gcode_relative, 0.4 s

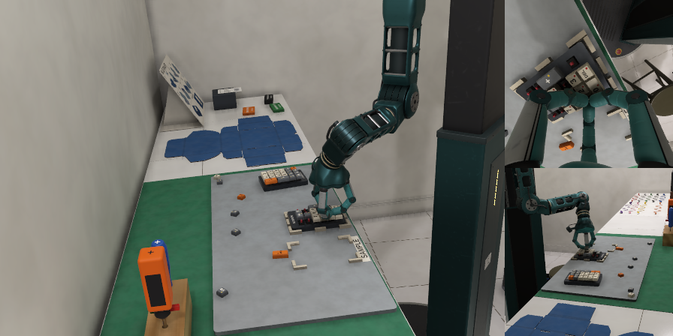R 139 257 37, 0 1 -100, -95 30 0, 3, tips 0 -10 136, 9 5 136, -9 5 136. Base. Camera -482 1188 663, 63 -67 -39, -75 -65 -9

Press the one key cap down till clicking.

G91 G1 X-0.6 Y0.5 Z-4.7 A0.0 B0.0 C0.0 S5.6
M100 (thumb) 0.0 -0.6 1.2
M100 (index) -0.7 0.2 0.6
M100 (middle) 0.4 0.1 -1.0
